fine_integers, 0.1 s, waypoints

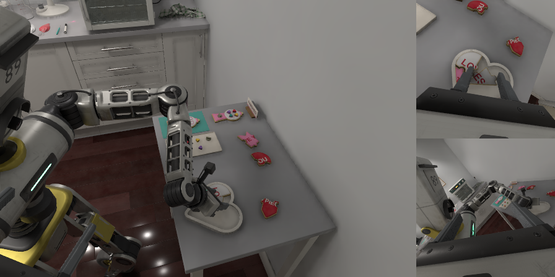R 279 -147 442, 2 98 -18, 92 -9 -39, 110. L 501 157 70, 45 48 -75, 73 -69 0, 53. Base. Camera 521 -296 790, -9 70 -71, 99 16 3
27938,-14664,44152,-15440,-9930,-8450,11000,50095,15715,6983,-24870,-10691,-9288,5301,0,0,0

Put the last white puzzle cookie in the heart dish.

27943,-14670,44160,-15434,-9929,-8450,11000,49661,12101,5483,-22426,-13898,-8338,5014,-2,-2,0
